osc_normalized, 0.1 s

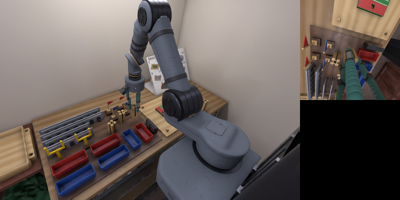R 535 0 135, -1 0 -100, -53 -85 0, 42. Base. Camera -5 356 719, 59 -51 -63, -61 -79 6

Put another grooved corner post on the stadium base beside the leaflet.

[0.032, -0.160, 0.015, 0.000, 0.003, 0.046, 0.43, 0.000, 0.000, 0.000]
